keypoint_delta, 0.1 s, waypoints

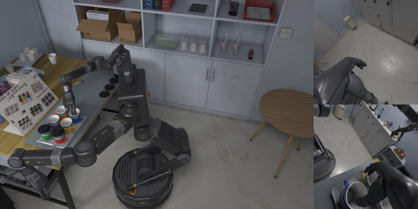R -601 1198 1309, -1 100 0, 24 0 -97, 75, tips 15 2 124, 24 91 126, 7 92 126, -10 40 66, -21 39 59. L -613 1153 653, -25 97 7, -85 -26 45, 93, tips 15 7 124, 24 -101 126, 6 -101 126, -10 -41 66, -22 -39 59. Base. Camera 2094, -1 66 75, 100 1 0

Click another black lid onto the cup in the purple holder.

R529509577506500502501500500t500500500i500500500m500500500r500500500l500500500 L500500500504502498496500502t500500500i500500500m500500500r500500500l500500500 B500500500
